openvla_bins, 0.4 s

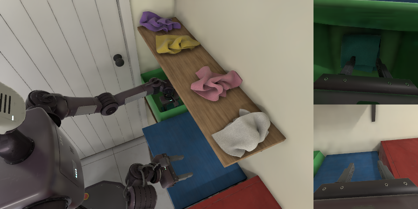R 109 239 778, 84 0 54, 37 72 -58, 63. L 89 18 1294, 13 57 81, -92 38 -11, 56. Base. Camera 1800, -5 -61 -79

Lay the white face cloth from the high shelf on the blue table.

128 128 128 128 128 128 147 129 98 102 133 138 120 129 128 128 128
